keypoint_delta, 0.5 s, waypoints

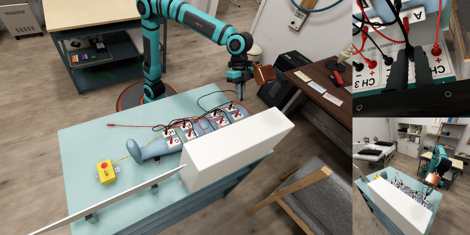R 331 580 592, 21 86 -46, 91 1 42, 11. Base. Camera 1651, 5 79 61, 100 -7 0

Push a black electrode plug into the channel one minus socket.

R531548447515500506495499498 B500500500
